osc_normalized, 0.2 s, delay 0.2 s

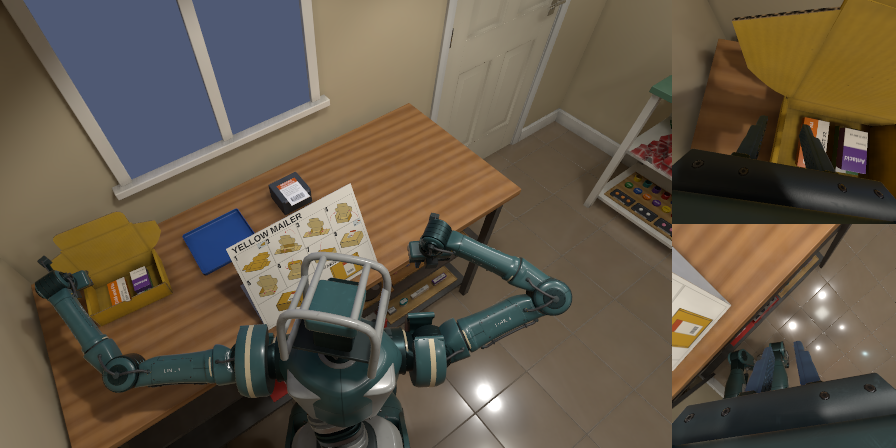R 315 -258 1014, 22 0 -98, 0 -100 0, 28. L 335 785 972, 48 25 -84, 44 -90 -1, 45. Base. Camera -360 -20 2095, 61 1 -79, -4 -100 -5

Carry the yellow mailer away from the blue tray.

[0.000, 0.000, 0.000, 0.000, 0.000, 0.000, 0.49, 0.006, 0.012, -0.152, 0.000, 0.000, 0.006, 0.17, 0.000, 0.000, 0.000]
